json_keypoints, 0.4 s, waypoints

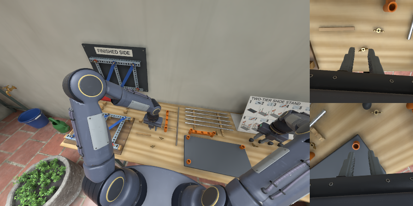R 452 -574 963, 0 0 -100, -50 -86 0, 27. L 396 94 963, 0 0 -100, -10 -100 0, 27. Base. Camera 52 12 1594, 67 14 -73, 20 -98 0
{"right": {"points": [451.3, -573.4, 1082.7, 463.4, -553.2, 962.7, 439.7, -593.9, 962.7]}, "left": {"points": [395.8, 94.0, 1083.2, 393.7, 71.1, 963.1, 398.4, 117.7, 963.3]}, "base": [0.0, 0.0, 0.000]}

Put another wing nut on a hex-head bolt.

{"right": {"points": [451.3, -573.0, 1082.8, 463.5, -553.0, 962.8, 439.7, -593.7, 962.9]}, "left": {"points": [395.8, 94.6, 1083.2, 393.6, 71.4, 963.2, 398.3, 118.0, 963.2]}, "base": [10.1, -50.3, 0.000]}
